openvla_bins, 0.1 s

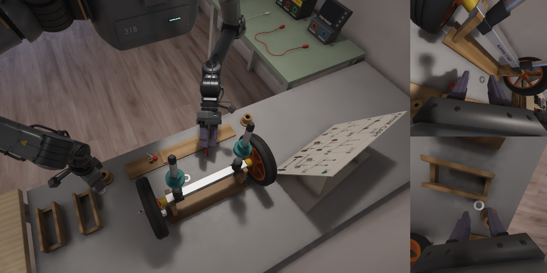R -383 164 839, -8 57 82, -78 -55 31, 39. L 13 27 901, -3 99 11, -61 7 -79, 44. Base. Camera 885, 4 -54 -84

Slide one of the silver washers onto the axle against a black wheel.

128 129 129 128 128 127 106 128 128 128 128 128 128 118 128 128 128
